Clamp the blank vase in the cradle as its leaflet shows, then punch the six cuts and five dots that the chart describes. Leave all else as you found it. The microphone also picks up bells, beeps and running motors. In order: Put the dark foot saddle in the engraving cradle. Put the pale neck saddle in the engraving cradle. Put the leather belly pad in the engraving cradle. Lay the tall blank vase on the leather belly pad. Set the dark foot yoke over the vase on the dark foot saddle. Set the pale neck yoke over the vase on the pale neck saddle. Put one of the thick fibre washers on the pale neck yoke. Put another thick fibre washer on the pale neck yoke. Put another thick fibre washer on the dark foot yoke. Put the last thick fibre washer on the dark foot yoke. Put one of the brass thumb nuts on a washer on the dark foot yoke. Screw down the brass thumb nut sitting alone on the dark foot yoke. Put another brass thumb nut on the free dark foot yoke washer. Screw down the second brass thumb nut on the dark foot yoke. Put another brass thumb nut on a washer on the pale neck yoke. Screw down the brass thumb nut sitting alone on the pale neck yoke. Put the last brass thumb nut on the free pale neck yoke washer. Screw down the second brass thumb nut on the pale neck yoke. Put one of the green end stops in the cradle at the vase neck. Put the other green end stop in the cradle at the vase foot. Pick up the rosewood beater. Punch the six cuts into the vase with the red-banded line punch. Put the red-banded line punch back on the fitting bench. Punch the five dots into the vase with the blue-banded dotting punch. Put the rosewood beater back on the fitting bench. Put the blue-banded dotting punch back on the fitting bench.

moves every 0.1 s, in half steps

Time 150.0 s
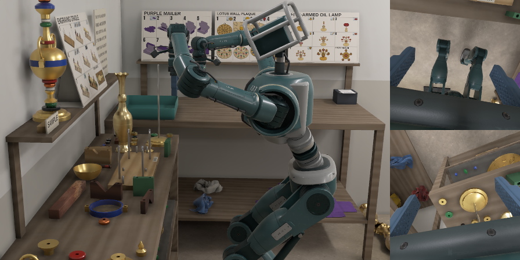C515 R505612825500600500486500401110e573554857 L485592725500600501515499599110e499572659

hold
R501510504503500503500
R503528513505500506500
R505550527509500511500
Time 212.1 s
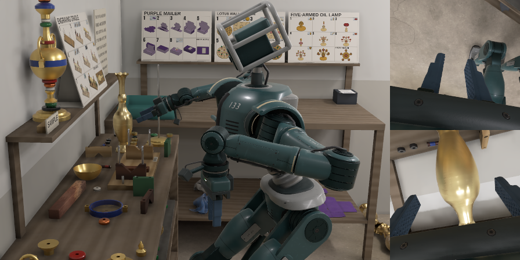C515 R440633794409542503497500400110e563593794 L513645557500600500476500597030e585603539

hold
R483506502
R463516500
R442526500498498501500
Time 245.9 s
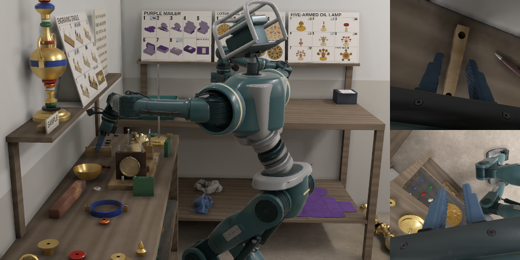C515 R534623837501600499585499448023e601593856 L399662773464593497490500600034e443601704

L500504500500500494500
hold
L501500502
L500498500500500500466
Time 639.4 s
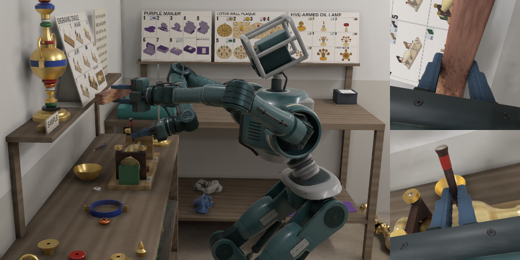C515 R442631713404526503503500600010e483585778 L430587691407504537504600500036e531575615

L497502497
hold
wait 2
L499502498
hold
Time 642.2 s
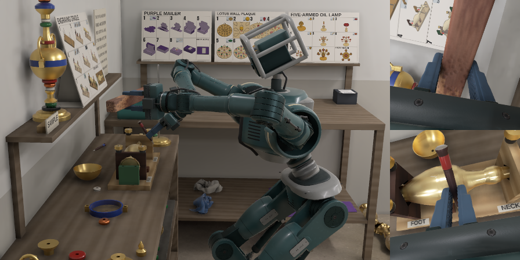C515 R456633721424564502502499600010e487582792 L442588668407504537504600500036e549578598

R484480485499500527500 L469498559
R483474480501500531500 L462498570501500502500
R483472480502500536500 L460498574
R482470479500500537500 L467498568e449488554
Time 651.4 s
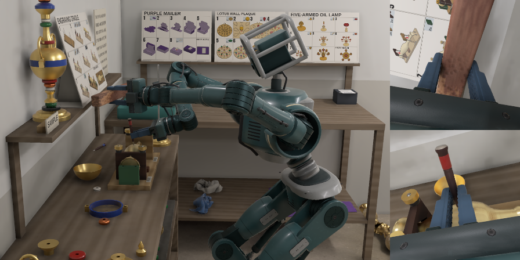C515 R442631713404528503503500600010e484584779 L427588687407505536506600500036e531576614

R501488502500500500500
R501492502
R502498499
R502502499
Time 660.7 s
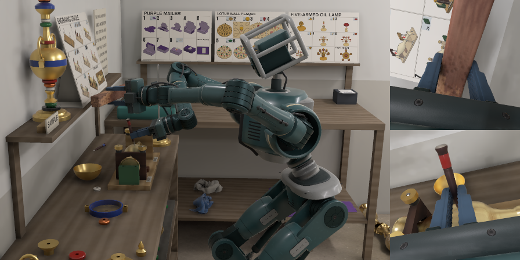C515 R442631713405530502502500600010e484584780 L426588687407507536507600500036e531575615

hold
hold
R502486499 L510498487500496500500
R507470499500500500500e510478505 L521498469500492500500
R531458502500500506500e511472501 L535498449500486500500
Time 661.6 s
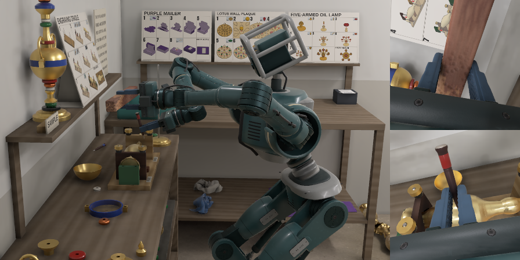C515 R451626715407536502502500600010e486580783 L439588669402507520507600501036e544574604

R520528520498502464500 L560500414500476500500e567500461
R520526520500500466500 L559500415500476500500
R517524520499500469500 L557498419500476500500
R514522517499500472500 L551498430500480500500
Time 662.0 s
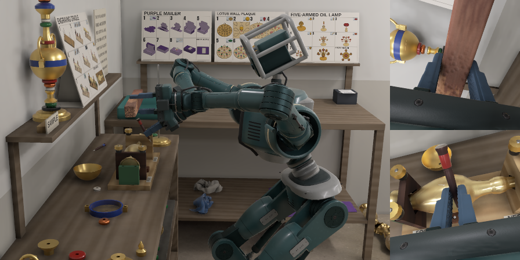C515 R455631719418557502502500600010e487582790 L451588651400507503507600502036e558575596

R510516512500500479500 L540500445500484500500
R508512509500500484500 L527500461500488500500
R505506506499500490500 L519498476500492500500e520500493
R504502505 L508498488
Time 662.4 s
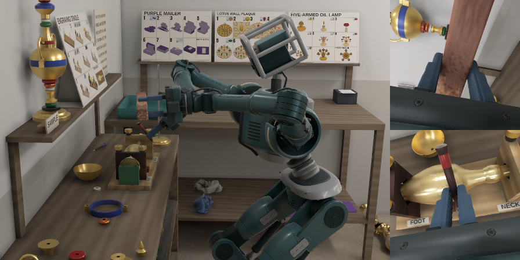C515 R456634721426567502502500600010e488583794 L458589642400507494507600502036e565577592

hold
R502502499 L500500500
hold
L500498503
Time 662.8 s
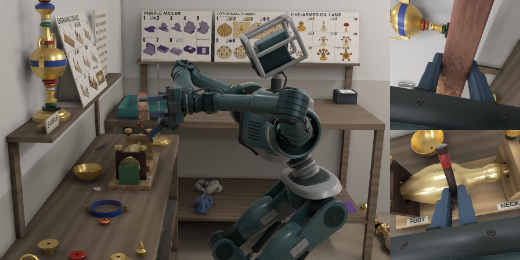C515 R457634721426567502502500600010e487583794 L458589642400507494507600503036e565577592

R496494498500500506500 L490498513501504502500
R492488494500500513500 L479498531501508502500
R488482486501500523500e499486474 L466498550500514500500
R484478482501500528500e498484467 L457498566500518500500
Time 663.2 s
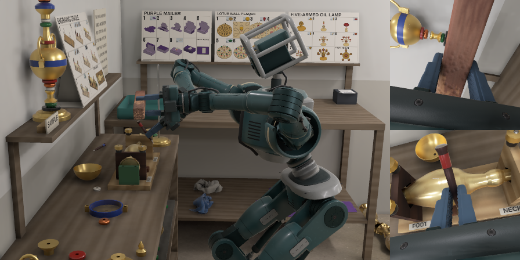C515 R455632720421561502502500600010e487582791 L454588648400507499507600502036e560576594

R480474480500500534500 L449496578500522503500
R479472481500500537500 L444498585500524503500e436488539
R480472480501500538500 L442498589501524502500
R479472479502500536500 L442498589500524500500
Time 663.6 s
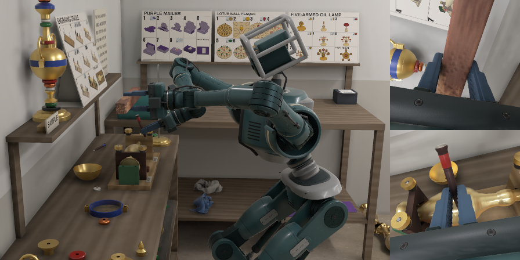C515 R451627716408539502502500600010e486580784 L442588665401506515506600502036e547573602

R466486482501500526500 L444498588501524502500
R454502487500500513500 L447498583500522503500
R458518491500500503500 L452498573500520503500
R472524495500500497500e495510494 L463496558500516500500
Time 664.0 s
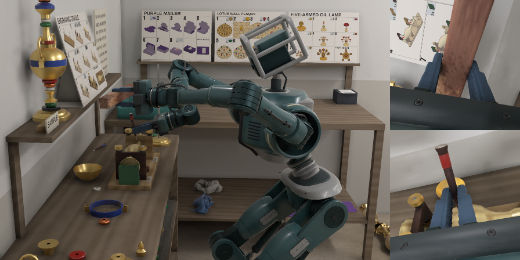C515 R443626713404528503503500600010e485582780 L431588682405505531506600500036e535575611

R489524499 L476498539500512500500
R497520500499500498500 L485496526501508502500
R501516502
R500510500
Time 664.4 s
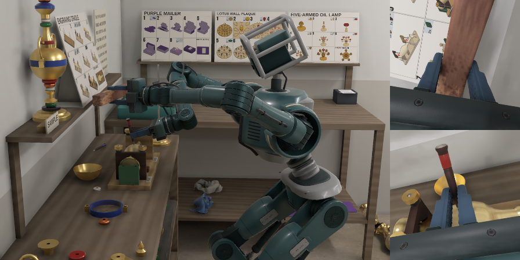C515 R441631713404529503503500600010e484584779 L427588688407505537506600500036e530576614

R501504502
L500500500
hold
hold
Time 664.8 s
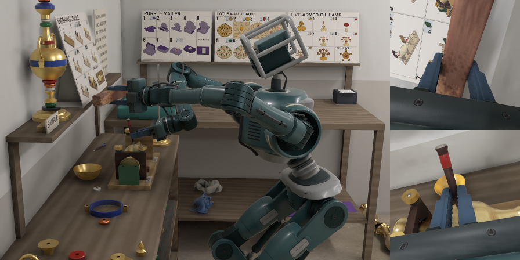C515 R442631713404529502503500600010e484584779 L427588688407505536506600500036e530576614

hold
hold
L500496500
hold
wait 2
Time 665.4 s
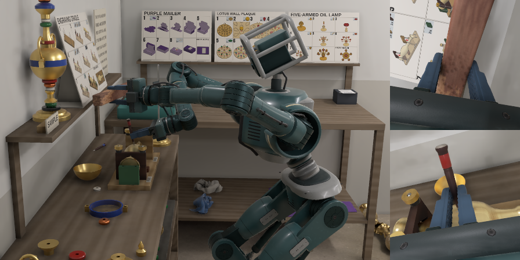C515 R442631713404529502503500600010e484584779 L427587688407505536506600500036e531576614

L506606500499500498500e476568481
L511714498e456644467
L510676499e467626473
L499470498e507484499
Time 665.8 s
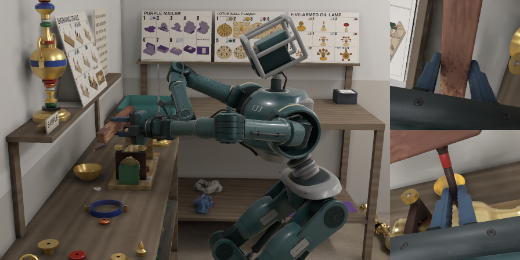C515 R442631713404529503503500600010e484584779 L428615687407505535506600503038e525596610

L491320505e539356533
L493320504e541362536
L498418501
L499492498
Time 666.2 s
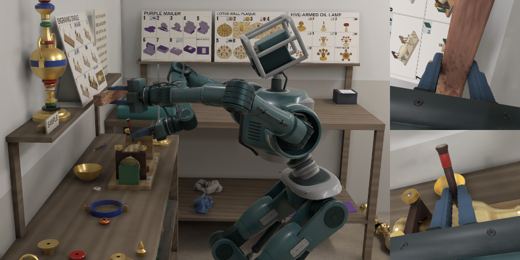C515 R442631713404529503503500600010e484584779 L427588688407506536507600500036e531575615

R500504500
hold
R500490500 L508500488501496502500
R503472500 L518500472501492502500
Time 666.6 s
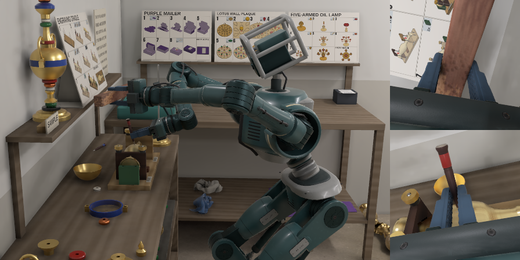C515 R442630713404529503503500600010e484584779 L428588686406506535506600500036e531575614

R524460503500500503500 L532498454500488500500
R551464507501500504500 L543496439500484500500
R552486511500500494500e509480508 L552498426500480500500e556490457
R534510515500500479500 L557500416500476500500e561490458
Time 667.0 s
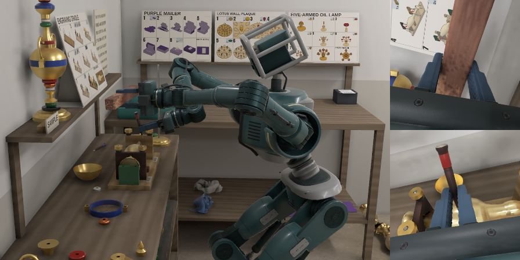C515 R450625714405532502502500600010e486580780 L438588673403506523506600500036e540574607

R521524519499500469500 L559500412500476500500e566496457
R518528521498500464500 L561500411502476499500e569504454
R518526518498500464500 L561500411503476500500e568508457
R518524518498500467500 L560500414501476502500
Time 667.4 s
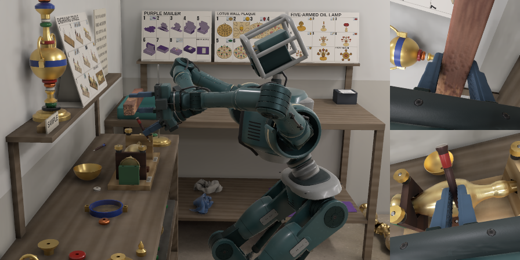C515 R454630718416554502502500600010e487580788 L450588655400506506506600502036e554574598

R517522517499500472500 L554500425500478500500
R513520515500500476500 L544500438500482500500
R509512511500500482500 L530498455500488500500
R505508506499500490500 L519498470500492500500
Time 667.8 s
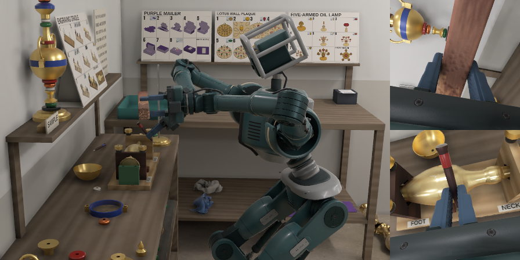C515 R456634721425566502502500600010e488582793 L459588643400506495506600502036e565578592

R503504503499500496500 L510500487
hold
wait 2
L500498500
R499498498501500502500 L497498505
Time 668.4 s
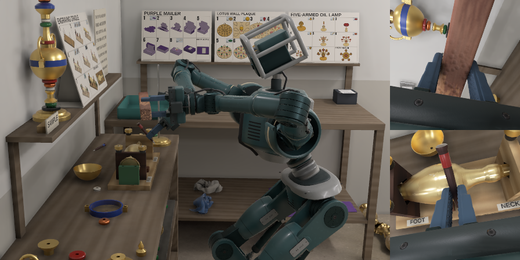C515 R456634721426567502502500600010e488583794 L459588642400506494506600502036e566579591

R497494497501500507500 L486498517500504500500
R493490492500500516500 L473498536500510500500e472484516
R490484488501500526500 L460498555501516502500e458480525
R485480486501500531500 L451498569501518502500
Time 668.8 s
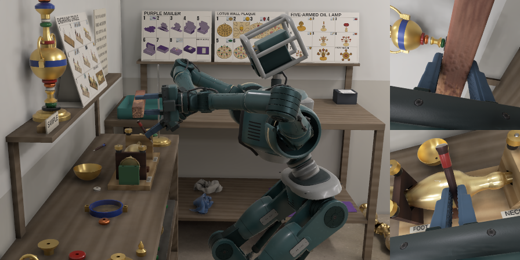C515 R455632720418557502502499600010e487582791 L453588651400506502506600502036e560576594

R484478485500500534500 L443500578500522500500
R484478485502500536500 L440500586500524500500
R486476483501500538500e495490457 L438498590500524500500
R486476483501500538500e498484454 L438498588500524500500
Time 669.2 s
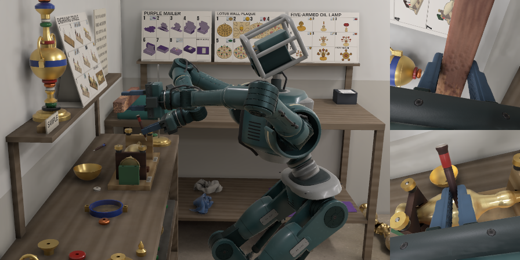C515 R451627716406534502502500600010e486581783 L440588668402506518506600501036e546574602

R487474482501500538500e504476449 L440498586501524502500
R480482483501500531500e505478454 L446500578501522502500
R463496487500500518500e502492472 L454498569500520500500
R454510492 L463496553500516500500
